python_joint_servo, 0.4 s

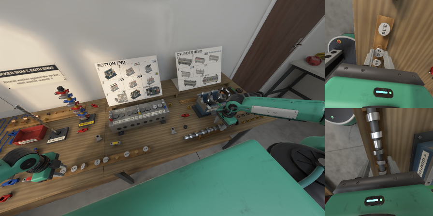R joints 75 94 -104 121 -105 65 -58, 361 -496 878, 0 0 -100, 100 -2 0, 52. L joints 62 80 -93 117 70 -65 -50, 414 428 839, 0 -1 -100, 100 -4 0, 30. Torso joints 691. Base. Camera 127 -26 1479, 62 -22 -76, -33 -94 0
right.servo_j([1.317, 1.633, -1.822, 2.118, -1.840, 1.138, -1.012])
right.gripper.move(0.052)
left.servo_j([1.086, 1.390, -1.629, 2.048, 1.229, -1.133, -0.878])
left.gripper.move(0.030)
torso.move(0.691)
base.move(0.000, 0.000, 0.000)

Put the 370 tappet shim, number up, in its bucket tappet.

right.servo_j([1.317, 1.631, -1.822, 2.116, -1.839, 1.139, -1.012])
left.servo_j([1.173, 1.351, -1.536, 2.105, 1.316, -1.303, -0.828])
left.gripper.move(0.022)
